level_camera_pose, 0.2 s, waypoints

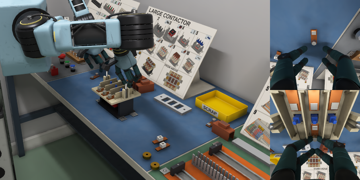R -2 586 1180, 24 95 18, -59 0 81, 7, tips 19 -12 130, 19 12 131, -19 6 128, -19 -6 128. L -145 632 1426, 19 95 25, -79 0 62, 38, tips 19 27 131, 19 -27 131, -19 -27 131, -19 27 131. Base. Camera 681, 1 47 88, 100 -3 0
R500646545524595518441500581007t500500500i500500500m500500500r500500500 L464658606519595525421500562038t500500500i500500500m500500500r500500500 B500500500

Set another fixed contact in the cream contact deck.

R500647545524595518441500581000t500509496i500483493m500491496r500509496 L464661606519595525421500562028t500495500i500505500m500504500r500495500
